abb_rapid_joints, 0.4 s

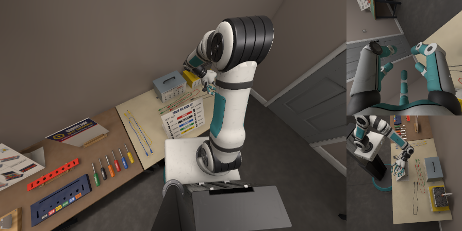R joints -6 27 112 -51 78 18, 483 -148 1209, -25 -78 -57, 88 5 -47, 60, tips 0 -39 146, 36 -11 146, 22 30 146, -22 30 146, -36 -11 146. Torso joints 866. Base. Camera 5 183 1792, 45 -3 -89, -7 -100 0
MoveAbsJ [-5.6,26.6,112.3,-50.6,77.8,17.6], vmax, fine, tool0;
g_MoveTo 59.7;
Set_thumb [0.0,-39.1,146.4];
Set_index [35.7,-11.3,146.2];
Set_middle [22.0,30.0,145.6];
Set_ring [-22.1,29.9,145.6];
Set_little [-35.7,-11.4,146.2];
Set_torso [866.0];
Set_base [0.0,0.0,0.0];

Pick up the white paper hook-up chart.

MoveAbsJ [-8.6,29.8,106.2,-37.5,78.4,42.1], vmax, fine, tool0;
g_MoveTo 63.7;
Set_thumb [0.0,-39.7,146.9];
Set_index [38.8,-12.3,146.9];
Set_middle [23.6,32.5,146.9];
Set_ring [-23.7,32.4,146.9];
Set_little [-38.8,-12.3,146.9];
